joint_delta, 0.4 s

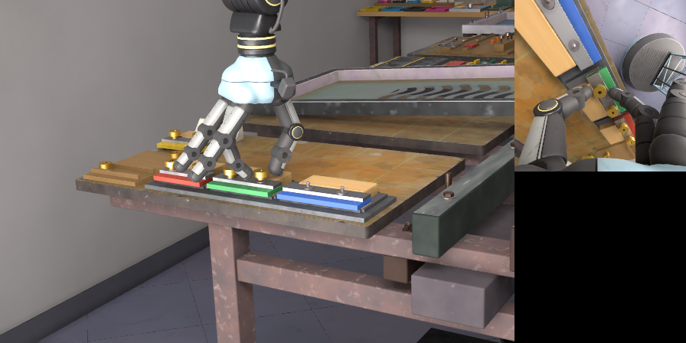R joints 33 35 39 122 -36 37 -159, 590 -2 58, -3 0 -100, -98 -20 3, 28, tips 0 -27 176, 30 122 160, 0 25 178, -30 123 159. Torso joints 588. Base. Camera 295 -1281 431, 21 94 -28, 97 -24 -6

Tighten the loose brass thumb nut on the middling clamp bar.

R495498493500506497521494t500505500i500503497m500496500r500502498 B500500500
